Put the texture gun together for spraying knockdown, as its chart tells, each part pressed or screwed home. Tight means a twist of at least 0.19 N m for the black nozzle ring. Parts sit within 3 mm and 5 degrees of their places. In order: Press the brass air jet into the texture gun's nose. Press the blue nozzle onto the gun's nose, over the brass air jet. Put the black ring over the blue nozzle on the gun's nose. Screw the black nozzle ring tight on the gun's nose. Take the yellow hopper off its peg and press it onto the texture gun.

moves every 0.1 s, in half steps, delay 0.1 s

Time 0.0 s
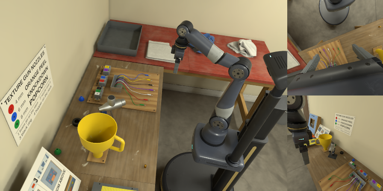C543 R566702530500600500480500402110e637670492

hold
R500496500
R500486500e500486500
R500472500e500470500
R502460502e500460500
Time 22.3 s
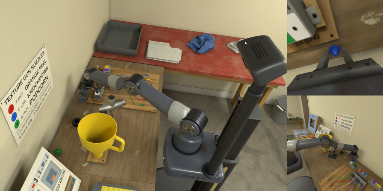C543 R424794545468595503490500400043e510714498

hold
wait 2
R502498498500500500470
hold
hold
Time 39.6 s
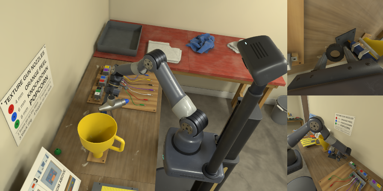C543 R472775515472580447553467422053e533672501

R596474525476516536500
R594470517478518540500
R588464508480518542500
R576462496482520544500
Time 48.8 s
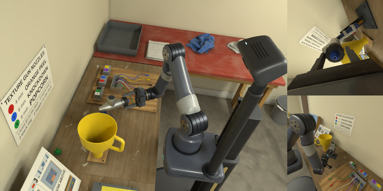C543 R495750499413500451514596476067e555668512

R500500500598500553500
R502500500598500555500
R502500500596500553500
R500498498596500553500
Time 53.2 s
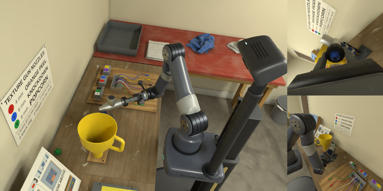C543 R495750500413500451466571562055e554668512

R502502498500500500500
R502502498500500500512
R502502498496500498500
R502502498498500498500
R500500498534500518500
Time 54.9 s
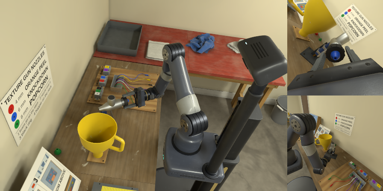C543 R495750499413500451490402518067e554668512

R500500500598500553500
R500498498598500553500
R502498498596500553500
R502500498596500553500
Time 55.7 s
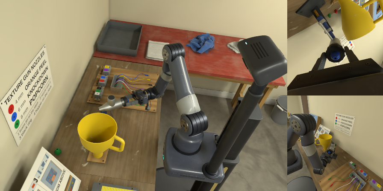C543 R495750499413500451547476415057e554668512

R500500498426500458500
R500500498406500447500
R500500498402500447500
R500500500402500445500
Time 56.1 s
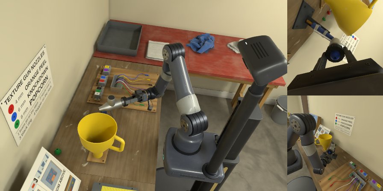C543 R495750499413500451536434435055e554668512

R500500500404500447500
R500500500404500447500
R500500500402500447500
R500500500404500447500
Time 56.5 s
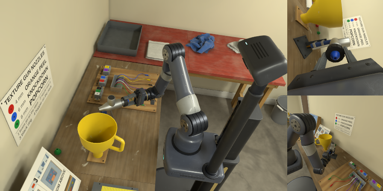C543 R495750499413500451500400499055e554668512

R500500500404500447500
R500500500404500447500
R500500498402500447500
R500502498402500447500
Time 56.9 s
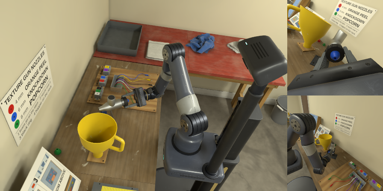C543 R495750499413500451464432564055e554668511

R500502498404500447500
R500502498404500447500
R500502498402500447500
R500502498404500447500
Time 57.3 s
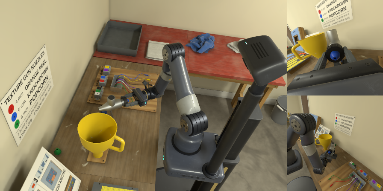C543 R495750499413500451452519586055e554668512

R500502498404500447500
R500502498402500445500
R502502498402500445500
R502502498404500447500
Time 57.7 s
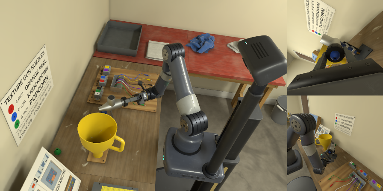C543 R495750499413500451474585546055e554668512

R502500498404500447500
R500500498404500447500
R500500498402500447500
R502500498404500447500
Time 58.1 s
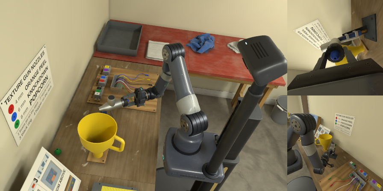C543 R495750499413500451508599485055e554668512

R502500498410500450500
R502500498442500468500
hold
hold
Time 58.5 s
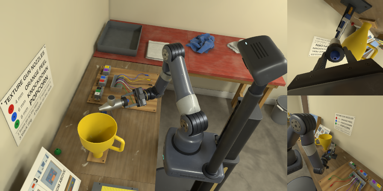C543 R495750499413500451537565434055e554668511

hold
R502500498496500498512
R502500498498500500500
R500500498534500520500
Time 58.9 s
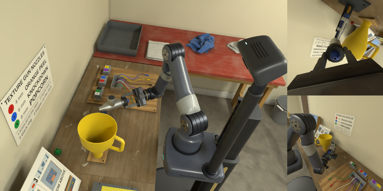C543 R495750499413500451538563432059e554668511

R500498500574500542500
R500498500592500551500
R500500500596500553500
R500500498598500553500
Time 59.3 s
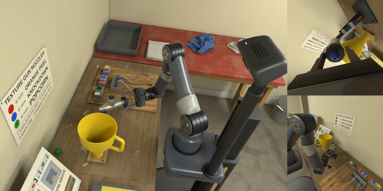C543 R495750499413500451519592466067e554668512

R502498498598500553500
R502498498596500553500
R500500500596500555500
R500500500596500553500
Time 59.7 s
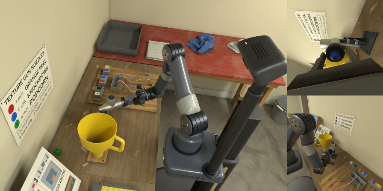C543 R495750499413500451479590537067e554668511

R500500500598500553500
R502500498598500555500
R500500498596500553500
R500498500596500553500
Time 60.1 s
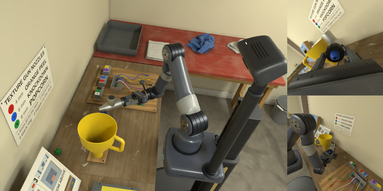C543 R495750499413500451453529583067e554668512

R500498500596500553500
R502500500596500553500
R502500498596500553500
R500500498596500553500
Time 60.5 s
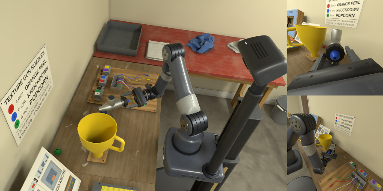C543 R495750499413500451458449575067e554668512

R500500498596500553500
R500498500598500555500
R502498500598500553500
R502500498598500553500
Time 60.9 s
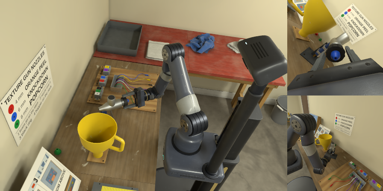C543 R495750499413500451490402519067e554668512

R500500498596500553500
R500500498596500553500
R500498500596500553500
R502498500598500553500
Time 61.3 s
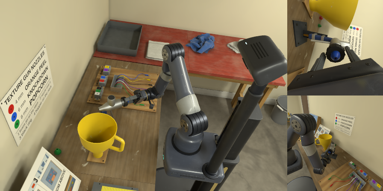C543 R495750499413500451528419449067e554668512

R502498500592500551476
R500500498560500534500
R500500498528500516500
R500500498510500504500
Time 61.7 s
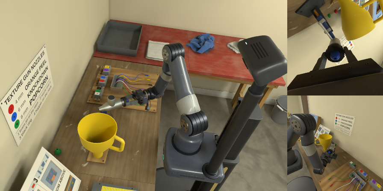C543 R495750499413500451548476415056e554668512

hold
hold
hold
R500500498464500480500
R500500498426500458500
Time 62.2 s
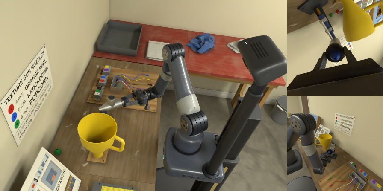C543 R495750499413500451548481414055e554668512

R500500498410500450500
R500500498410500450500
R500500498410500448500
R500500498410500450500
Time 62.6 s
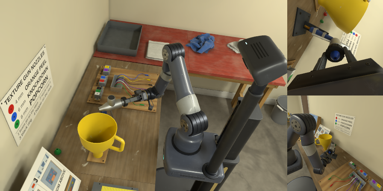C543 R495750499413500451531423445055e554668512

R500500498412500450500
R500500498410500450500
R500500498410500450500
R500500498410500450500
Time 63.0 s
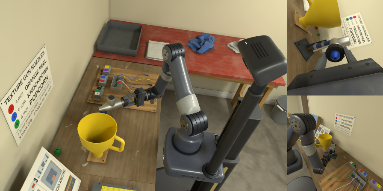C543 R495750499413500451491402516055e554668511

R500500498410500450500
R500500498410500450500
R500502498412500450500
R500502498410500450500
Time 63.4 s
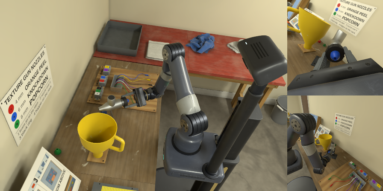C543 R495750499413500451463434566055e554668511

R500502498412500450500
R500502498410500450500
R500502498410500450500
R500502498410500450500
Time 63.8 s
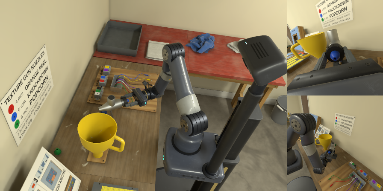C543 R495750499413500451451505587055e554668511

R500502498410500450500
R500502498416500452500
R500502498436500464500
R500502498456500474500
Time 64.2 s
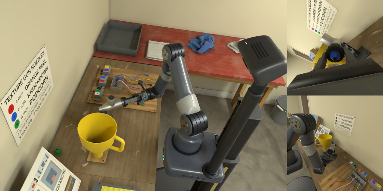C543 R495750499413500451466572561055e554668511

R500502498466500480500
R500502498470500482500
R500500498470500484500
R500500498470500484500
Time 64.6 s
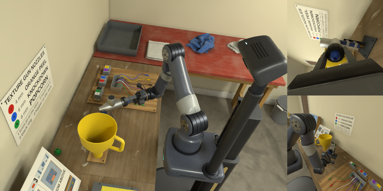C543 R495750499413500451481592534055e554668511

R500500498470500482500
R500500498470500482500
R500500498468500484500
R500500498470500484500
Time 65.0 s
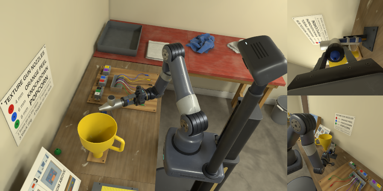C543 R495750499413500451494599512055e554668511

R500500498470500484500
R500500498468500484500
R500500498468500482500
R500500498470500484500
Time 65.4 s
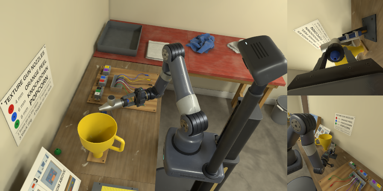C543 R495750499413500451505600492055e554668511

R500500498476500488500
R500500498484500492500
R500500498502500502500
hold
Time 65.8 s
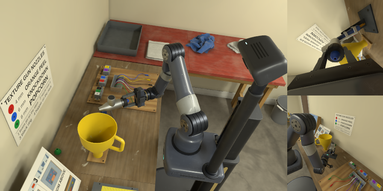C543 R494750499413500451514596476055e554668511

hold
R500500498504500502500
hold
R500500498504500502514
hold
